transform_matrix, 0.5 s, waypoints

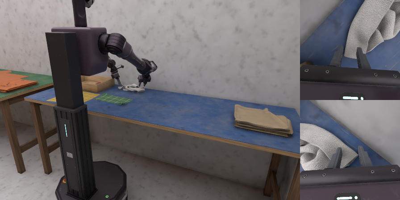R 704 -77 46, 41 47 -78, 71 -70 -5, 38. L 651 130 43, 18 -29 -94, -76 -64 5, 32. Base. Camera -953 -894 576, 86 38 -35, 41 -91 0
right matrix: 0.577 0.709 0.406 0.704 0.535 -0.703 0.469 -0.077 0.618 -0.053 -0.785 0.046; gripper: 0.038
left matrix: 0.618 -0.765 0.184 0.651 -0.709 -0.643 -0.291 0.130 0.341 0.050 -0.939 0.043; gripper: 0.032
base: 0.000 0.000 0.000

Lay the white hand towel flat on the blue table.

right matrix: 0.577 0.709 0.405 0.706 0.541 -0.703 0.462 -0.075 0.612 -0.047 -0.789 0.026
left matrix: 0.618 -0.764 0.185 0.652 -0.708 -0.643 -0.291 0.129 0.342 0.049 -0.939 0.026
